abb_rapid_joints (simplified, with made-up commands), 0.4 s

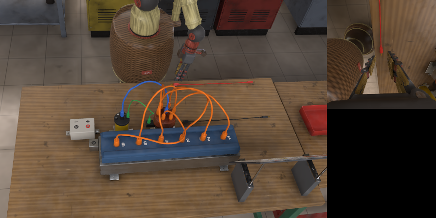R joints -29 -23 65 103 -13 41 132, 352 133 905, 0 -17 -99, 100 -5 1, 38. Torso joints 218. Base. Camera 1589 -351 2262, -59 21 -78, 20 97 11
MoveAbsJ [-29.1,-23.0,65.2,102.6,-13.1,40.8,132.2], v10, fine, tool0;
g_MoveTo 38.0;
Set_torso [218.2];
Set_base [0.0,0.0,0.0];

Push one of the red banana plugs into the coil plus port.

MoveAbsJ [-30.3,-19.4,68.0,100.2,-12.7,36.3,133.6], v100, fine, tool0;
Set_base [-0.2,0.1,0.0];
